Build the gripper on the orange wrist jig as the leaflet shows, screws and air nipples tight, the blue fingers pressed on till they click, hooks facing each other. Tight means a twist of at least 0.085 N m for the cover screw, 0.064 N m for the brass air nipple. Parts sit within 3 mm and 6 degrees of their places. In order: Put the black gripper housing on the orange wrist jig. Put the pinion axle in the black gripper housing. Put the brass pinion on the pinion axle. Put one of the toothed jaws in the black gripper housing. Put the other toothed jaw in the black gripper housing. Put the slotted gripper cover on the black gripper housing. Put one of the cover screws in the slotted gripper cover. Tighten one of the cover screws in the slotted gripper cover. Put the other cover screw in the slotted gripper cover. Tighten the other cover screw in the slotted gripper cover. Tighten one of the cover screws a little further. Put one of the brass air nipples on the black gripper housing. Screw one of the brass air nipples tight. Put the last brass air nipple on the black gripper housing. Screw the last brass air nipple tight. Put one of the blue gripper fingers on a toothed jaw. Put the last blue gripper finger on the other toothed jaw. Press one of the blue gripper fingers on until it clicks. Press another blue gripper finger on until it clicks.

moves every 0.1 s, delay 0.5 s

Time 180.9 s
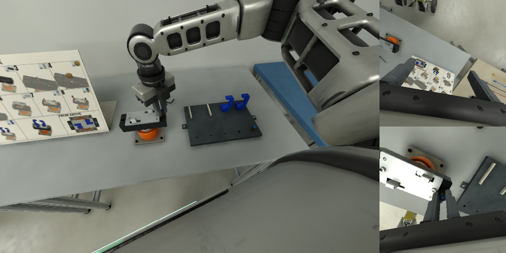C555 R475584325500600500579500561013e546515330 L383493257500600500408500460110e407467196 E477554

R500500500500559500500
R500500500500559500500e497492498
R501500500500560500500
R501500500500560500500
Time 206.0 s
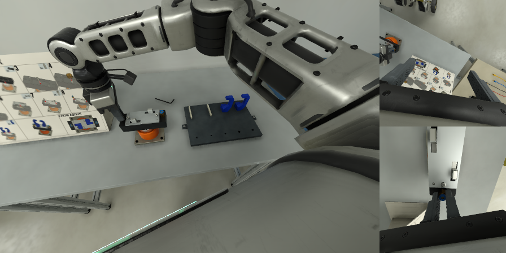C555 R441584319500600500521500402013e512518319 L383493257500600500408500460110e407467196 E477554

R500500500500559500500e497493497
R500500500500559500500
R500500500500560500500
R500500500500560500500e498493497
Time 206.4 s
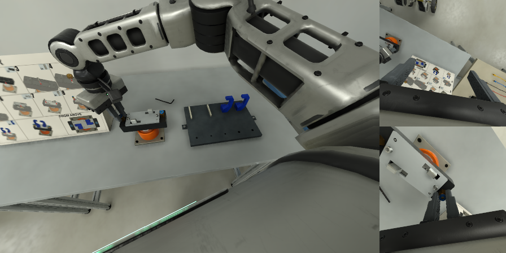C555 R441585319500600500430500428013e511515318 L382493257500600500408500460110e407468196 E477554

R500500500500559500500
R500500500500559500500e498491496
R500500500500560500500
R500500500500560500500
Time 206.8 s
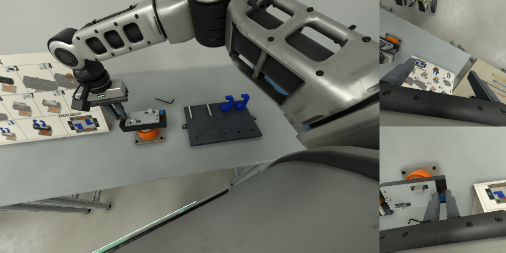C555 R441585319500600500400500497013e511513318 L383493257500600500408500460110e407468196 E477554

R500500500500546500500e498492496
R500500500500523500500
hold
hold
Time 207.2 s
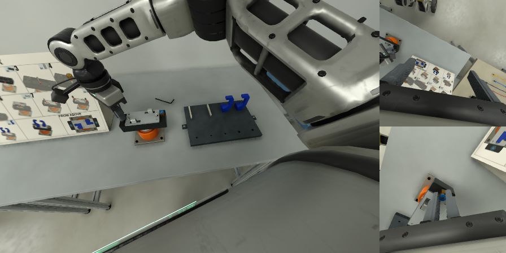C555 R441584319500600500433500574013e510509316 L383493257500600500408500460110e407467196 E477554

R500500500500500500510
R500500500500500500509
hold
hold
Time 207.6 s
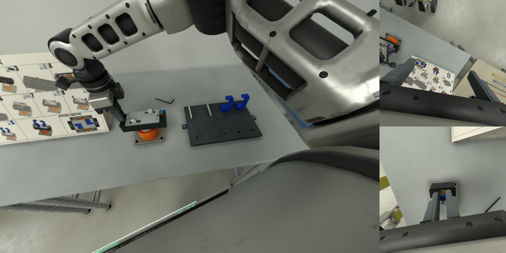C555 R441585319500600500470500595013e509507315 L383493257500600500408500460110e407467196 E477554

R500500500500496500500
R500500500500476500500
R500500500500454500500
R500500501500443500500e502508504
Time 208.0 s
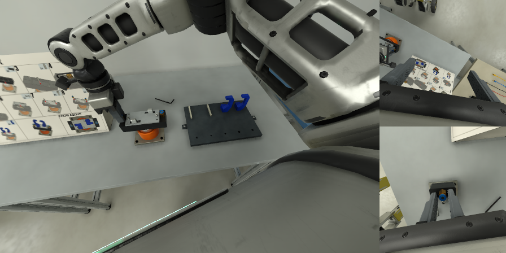C555 R441585319500600500470500595022e509507315 L383493257500600500408500460110e407468196 E477554

R500500500500440500500
R500500500500440500500e502507503
R500501500500441500500
R500500500500441500500e501505502
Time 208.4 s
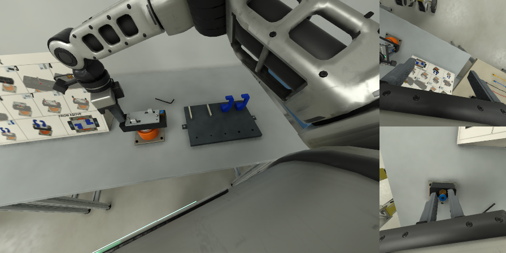C555 R441585319500600500431500573022e510509316 L383493257500600500408500460110e407468196 E477554

R500500500500441500500
R500500500500440500500
R500501500500440500500e500507502
R500501500500441499500
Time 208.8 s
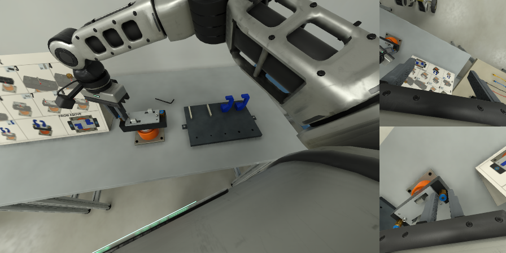C555 R441584319500600500400500505022e511512317 L382493257500600500408500460110e407468196 E477554

R500500500500441500500
R500500500500440500500e501503501
R500500500500440500500
R500499500500441500500
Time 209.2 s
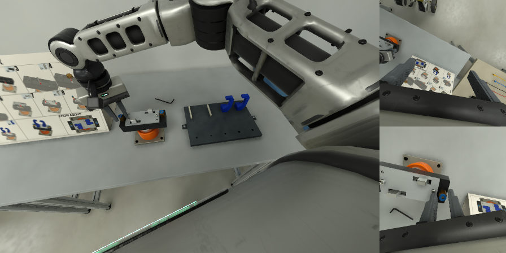C555 R441585319500600500432500427022e511515318 L383493257500600500408500460110e407468196 E477554

R500500500500441500500e500504501
R500500500500441500500
R500500500500441500500
R500500500500441500500e501504501
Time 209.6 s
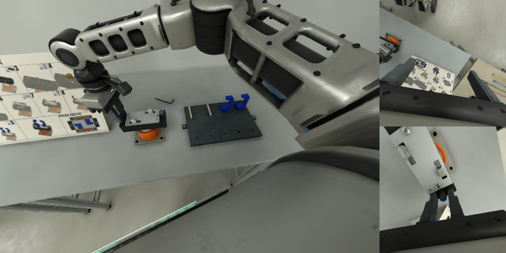C555 R440585319500600500513500401022e511517319 L383493257500600500408500460110e407468196 E477554

R500500500500440500500
R500500500500440500500
R500501500500441500500e501501500
R500500500500441500500
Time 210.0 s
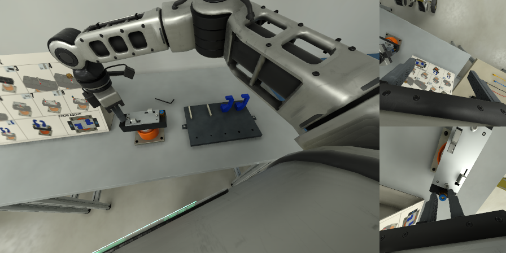C555 R441585319500600500584500445022e512520320 L383493257500600500408500460110e407468196 E477554

R500499500500444500500
R500500500500464500500
hold
hold
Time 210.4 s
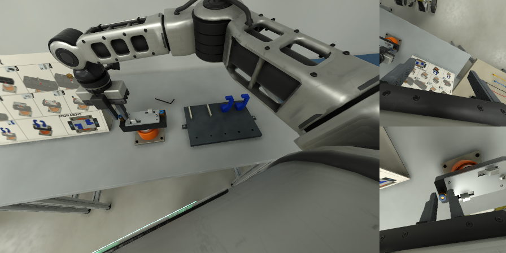C555 R441584319500600500592500539022e512521320 L382493257500600500408500460110e407467196 E477554

hold
R500500500500500500478
hold
hold
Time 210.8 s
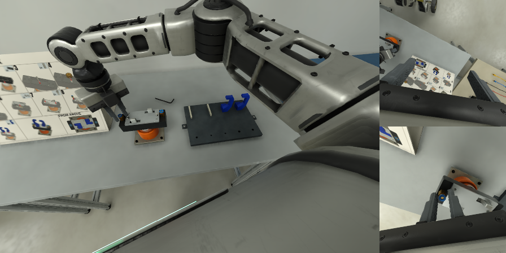C555 R441584319500600500567500574022e512522320 L383492257500600500408500460110e407467196 E477554

R500500500
R500500500500513500500
R500500500500536500500e501497500
R500500500500553500500
R500500500500559500500e500493499
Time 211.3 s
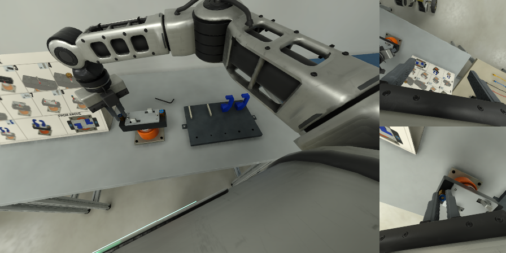C555 R441584319500600500567500574014e512522320 L383492257500600500408500460110e407467196 E477554

R500500500500560500500
R500500500500559500500
R500500500500559500500e499495499
R500500500500560500500
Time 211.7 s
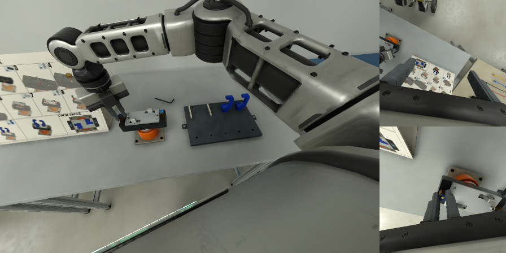C555 R441585319500600500588500547013e512522320 L383493257500600500408500460110e407468196 E477554

R500500500500560500500
R500500500500559500500
R500500500500559500500e499495499
R500500500500560500500
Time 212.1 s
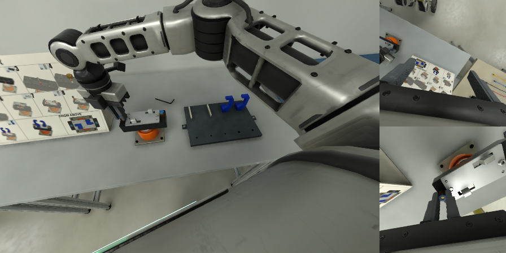C555 R441585319500600500593500463013e512520319 L382493257500600500408500460110e407468196 E477554

R500500500500560500500e497493498
R500500500500559500500
R500500500500559500500
R500500500500560500500e498494498
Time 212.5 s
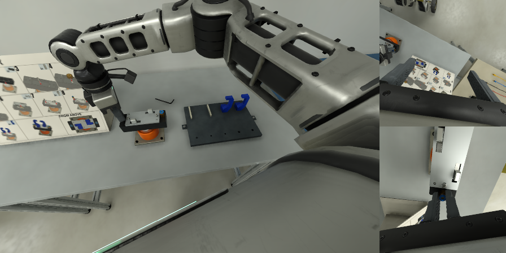C555 R441585319500600500532500405013e512518319 L383493257500600500408500460110e407468196 E477554

R500500500500560500500
R500500500500559500500e498491497
R500500500500559500500
R500500500500559500500
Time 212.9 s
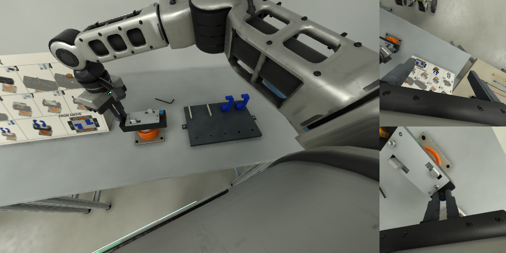C555 R441585319500600500448500415013e511516319 L382493257500600500408500460110e407468196 E477554

R500500500500560500500e498493497
R500500500500560500500
R500500500500559500500
R500500500500559500500e497490495
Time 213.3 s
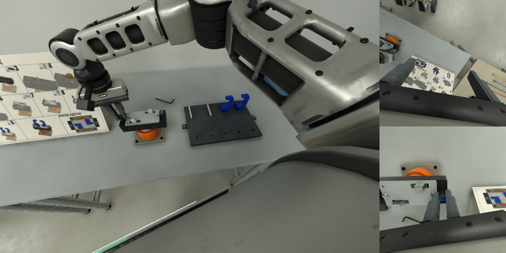C555 R441585319500600500401500485013e511513318 L383493257500600500408500460110e407467196 E477554

R500500500500547500500
R500500500500524500500
hold
hold
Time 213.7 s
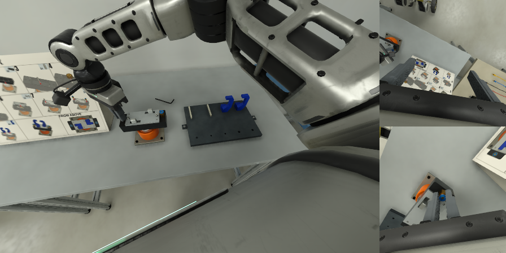C555 R441585319500600500425500567013e510510316 L383493257500600500408500460110e407468196 E477554

R500500500500499500510
R500500500500500500509
hold
hold
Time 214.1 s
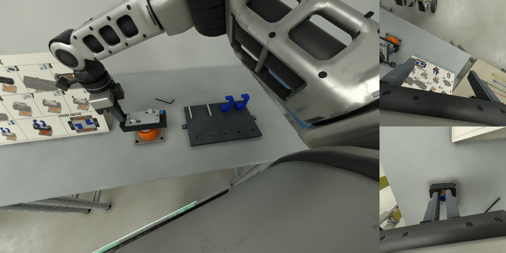C555 R441585319500600500470500595013e509508315 L383493257500600500408500460110e407468196 E477554

R500500500500495500500
R500500500500475500500
R500500500500453500500
R500500500499441500500e501507503
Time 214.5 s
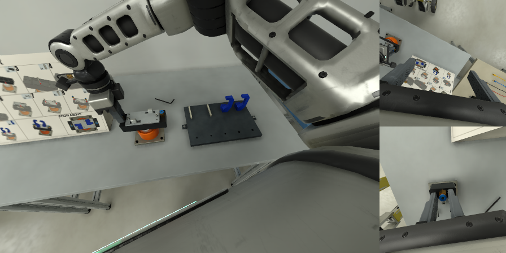C555 R441585319500600500470500595022e509508315 L383493257500600500408500460110e407468196 E477554

R500500500500439500500
R500500500500439500500
R501500500500439500500e502509504
R500500501500439500500
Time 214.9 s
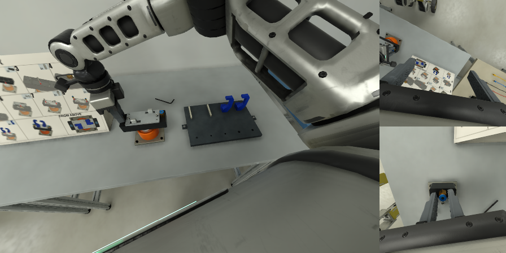C555 R441585319500600500448500585022e510510316 L383493257500600500408500460110e407468196 E477554

R500500500500439500500e500504501
R500500500500439500500
R500500499500438500500
R500501499500438500500e501507502
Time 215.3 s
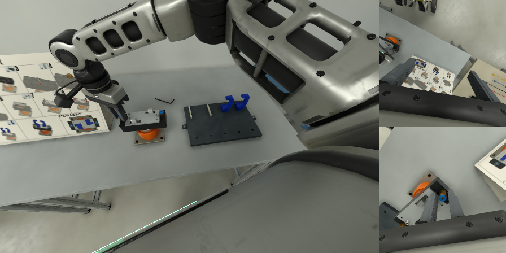C555 R441585319500600500401500513022e511513318 L383493257500600500408500460110e407468196 E477554

R500500500500439500500
R500500501500439500500
R500500501500443500500e501504501
R500500500500464500500
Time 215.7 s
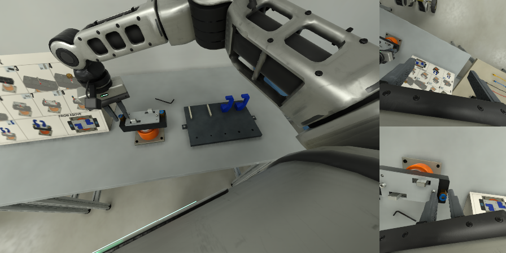C555 R441585319500600500428500431022e511516319 L383493257500600500408500460110e407468196 E477554

hold
R500500499500498500500
hold
R500500501500500500478
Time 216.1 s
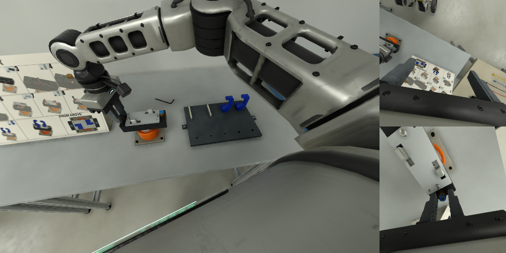C555 R441585319500600500509500400022e512519319 L383493257500600500408500460110e407468196 E477554

hold
hold
R500500500
R500500500500504500500
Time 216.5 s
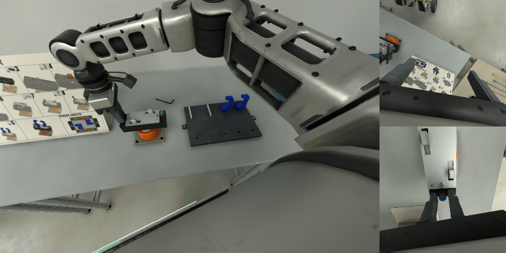C555 R441585319500600500531500405022e512519319 L383493257500600500408500460110e407468196 E477554

R500500500500523500500
R500500500500545500500e499496499
R500500500500555500500
R500500500500557500500e498493498
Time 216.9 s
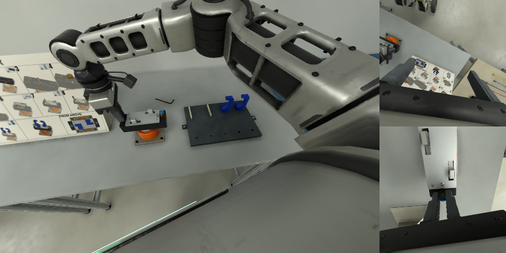C555 R441585319500600500530500405013e512519319 L383493257500600500408500460110e407468196 E477554

R500500500500557500500
R500500500500558500500
R500500500500558500500e498494498
R500500500500557500500
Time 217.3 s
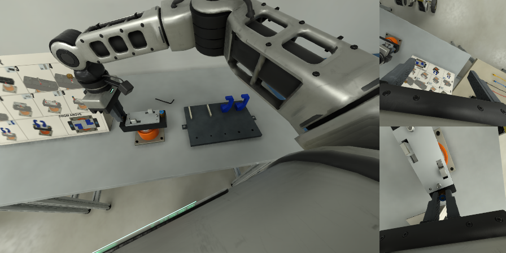C555 R441585319500600500477500403013e512517319 L382493257500600500408500460110e407468196 E477554

R500500500500557500500
R500500500500558500500e497492497
R500500500500558500500
R500500500500557500500
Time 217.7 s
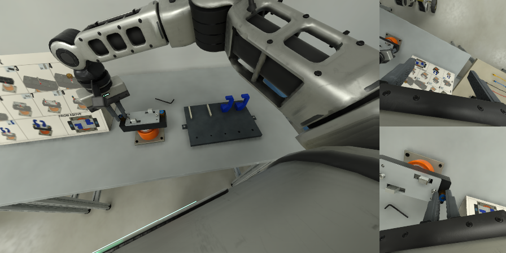C555 R441585319500600500408500462013e511515318 L383493257500600500408500460110e407467196 E477554

R500500500500557500500e496492496
R500500500500554500500
R500500500500535500500
R501500500500514500500
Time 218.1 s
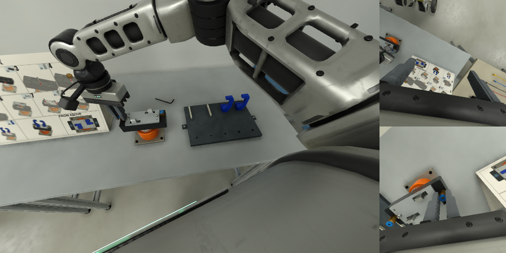C555 R440585319500600500410500544013e510512317 L383493257500600500408500460110e407468196 E477554

R501500500
hold
R501500500500500499513
hold
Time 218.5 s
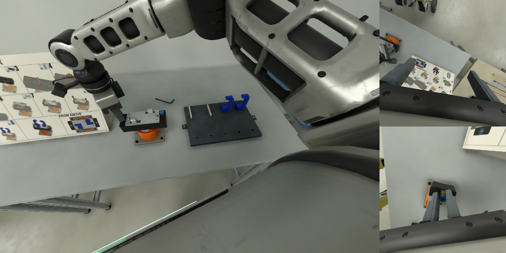C555 R440585319500600500451500587015e510509316 L383493257500600500408500460110e407468196 E477554

hold
hold
R500498500
R502486501
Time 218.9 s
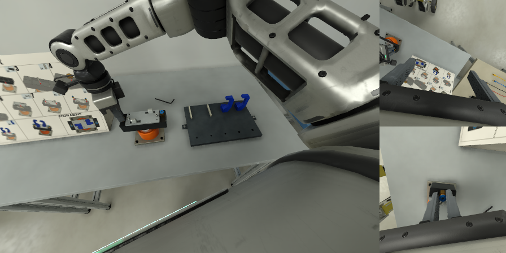C555 R441585319500600500452500588028e510509316 L383493257500600500408500460110e407468196 E477554

R508474503500501500500
R523474507500502500500
R539482512500503500500e539479513
R549492516500504500500e546482514
R551498516499504500500e547488513
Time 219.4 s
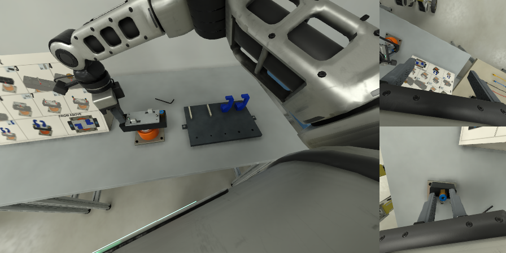C555 R441583319500600500452500588028e510508316 L383493257500600500408500460110e407468196 E477554

R551502516499505500500e547493511
R551503516500505500500e547494508
R551503516500505499500e546497505
R551502516500505499500e546498502
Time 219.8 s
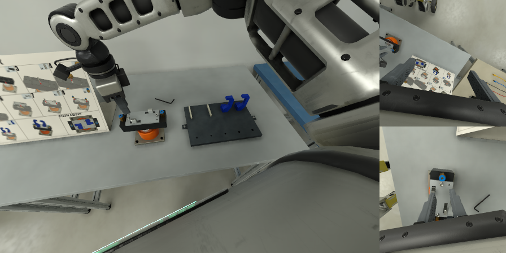C555 R455575324500600501455499590028e525500321 L383493257500600500408500460110e407468196 E477554

R551502517500505500500e546499499
R551502516500505500500e546501496
R551503516500505499500e545504494
R550503516499505499500e544506492
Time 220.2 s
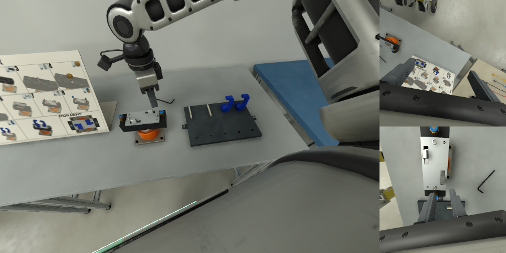C555 R474576330499600500461499592028e545497325 L383493257500600500408500460110e407468196 E477554

R550502516500505500500e545512491
R551503516500505500500e547519489
R551503516500505499500e546525487
R551503516500505499500
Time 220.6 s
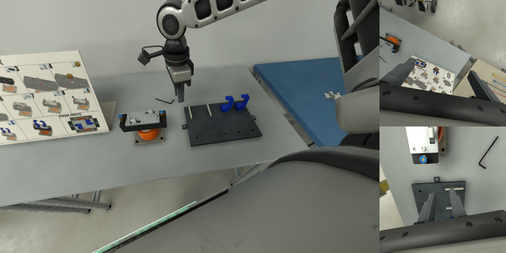C555 R496576338499600500468499595028e565498323 L382493257500600500408500460110e407468196 E477554

R550505516500504499500e536522483
R547509515500503499500e531521483
R537514512500502500500
R524516508500501500500
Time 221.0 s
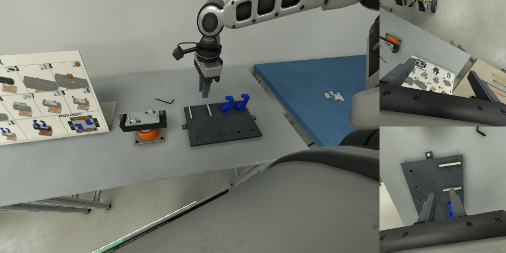C555 R517578345499600500475500597028e585506319 L383493257500600500408500460110e407468196 E477554

R511511504
R503504501
hold
hold
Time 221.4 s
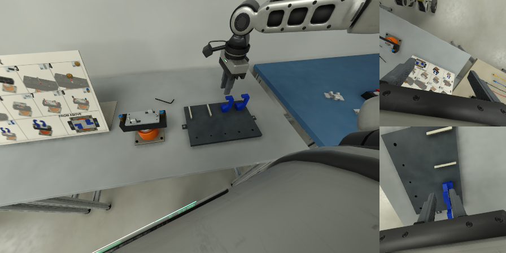C555 R538581352500600500481500598028e598514312 L383493257500600500408500460110e407468196 E477554

R499513498500501500500
R499527496
R499535497500501500500
R500535499e497515505
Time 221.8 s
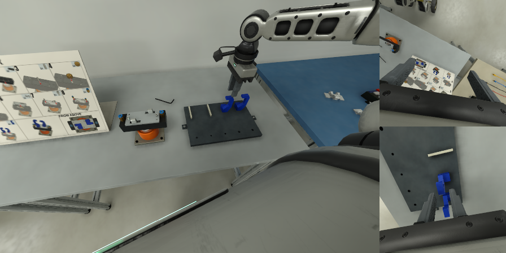C555 R542584353500600500481500598028e600515311 L383493257500600500408500460110e407468196 E477554

R500533500e496512505
R500528500e495509505
R500516501
hold
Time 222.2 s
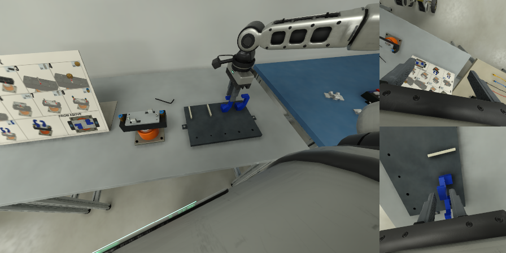C555 R542594352500600500482500598028e599518313 L383493257500600500408500460110e407468196 E477554

R500500500
hold
R500500500500500500472
hold
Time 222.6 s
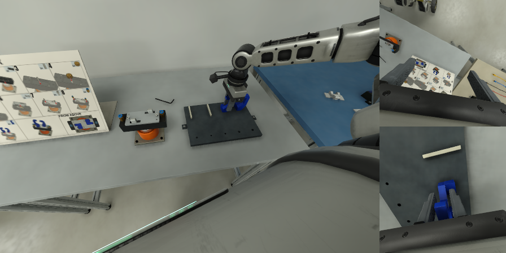C555 R542605352500600500482500598028e597522315 L383493257500600500408500460110e407467196 E477554

hold
hold
R500498500
R500489500
R497477499500498500500
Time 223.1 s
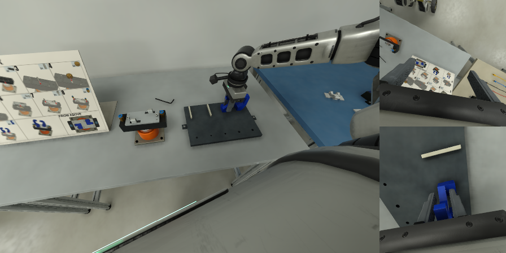C555 R542605352500600500482500598014e597522315 L383493257500600500408500460110e407468196 E477554

R487469496500492500500
R475466492500483500500
R462470488500470499500
R454476485500458499500e474485517
R451481484500452500500e466484519
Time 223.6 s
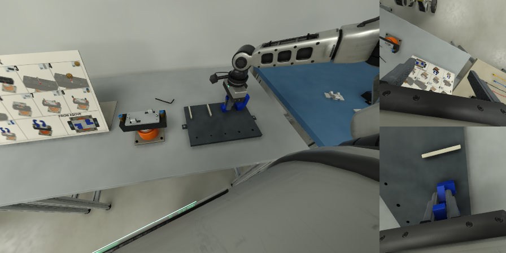C555 R542600352499600500481500598014e598521314 L383493257500600500408500460110e407467196 E477554

R450483484499450500500
R450484484499449500500
R450484484500449501500
R450484483500449501500e459491512
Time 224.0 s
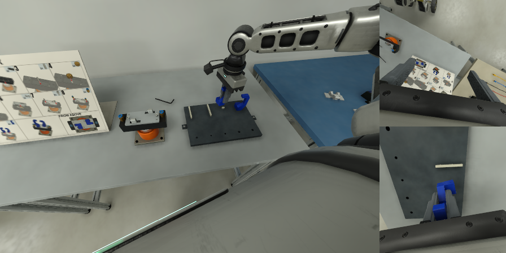C555 R527588347500600500443500582014e591516318 L383493257500600500408500460110e407468196 E477554

R450484483500448500500e456490510
R450483484500448500500e455493508
R450484484500449500500e455495505
R450484484500449500500e454496502
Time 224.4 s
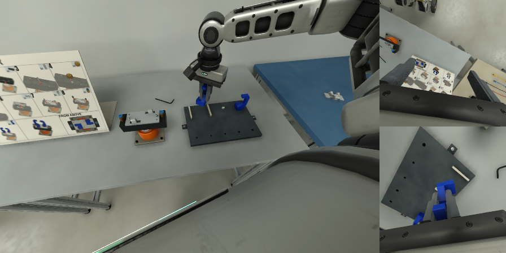C555 R509581341501600500405501531014e575512325 L383493257500600500408500460110e407468196 E477554

R450484484500448500500e453500500
R450484484499448500500e453501497
R450487484500450501500e452500493
R450496484500454501500e452504490
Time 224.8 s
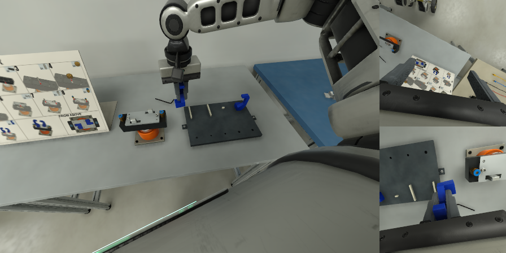C555 R487575333501600500410500457014e556508328 L383493257500600500408500460110e407468196 E477554

R454508485500461500500e455511489
R469519490500474501500e469514493
R485524496501487501500
R496517500501495501500
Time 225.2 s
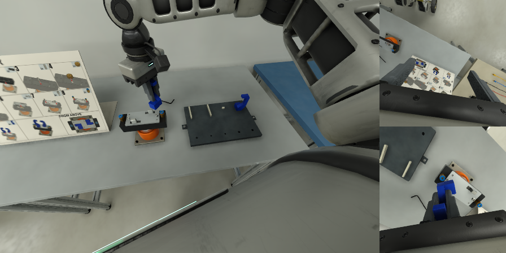C555 R466568326501600499464500407014e535508327 L383493257500600500408500460110e407468196 E477554

hold
R500501500
hold
R501501500
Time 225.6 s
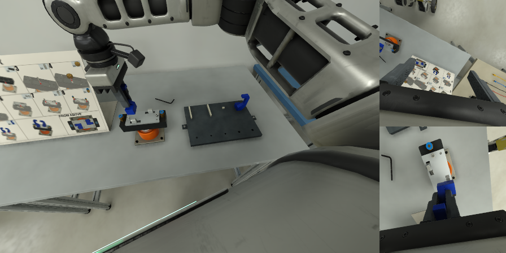C555 R450572321501600500512500401014e521513323 L383493257500600500408500460110e407468196 E477554

R501505500
R500510501500501500500
R500511501
R500510500
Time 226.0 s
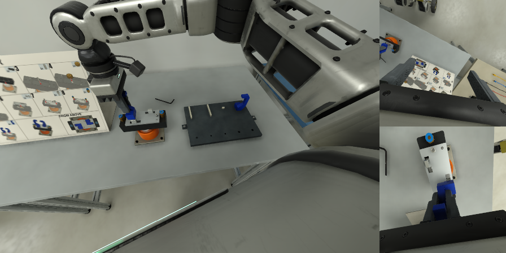C555 R449575321500600500515500401014e521514323 L383493257500600500408500460110e407468196 E477554

R500510499
R500511500
R500510500
R500513500
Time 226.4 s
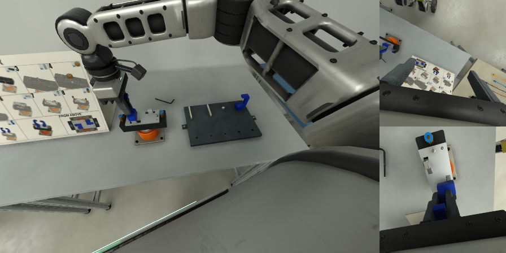C555 R449578321500600500514500401014e521516324 L383493257500600500408500460110e407468196 E477554

R500514500
hold
hold
R501509500
